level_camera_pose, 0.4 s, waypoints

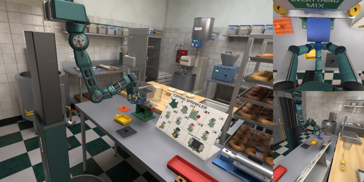R 7 469 1111, 16 97 15, 25 11 -96, 12, tips 0 -20 152, 14 8 152, -6 3 151. Base. Camera 634, 2 32 95, 100 -6 0
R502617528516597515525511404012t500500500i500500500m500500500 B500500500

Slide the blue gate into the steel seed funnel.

R501617529516597516525511404000t500511496i487492493m508495495
